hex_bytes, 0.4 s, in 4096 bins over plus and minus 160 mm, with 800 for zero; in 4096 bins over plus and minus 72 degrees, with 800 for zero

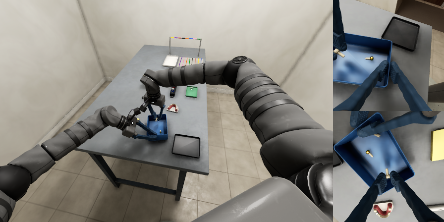R -53 564 532, 4 100 7, -94 2 35, 9. L -66 585 415, 77 64 3, 5 -1 -100, 1. Camera 630, 0 70 72, 100 0 0

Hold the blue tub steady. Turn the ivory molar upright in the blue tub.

83682F7FB86E78D99EEDC800800800800800800FFF
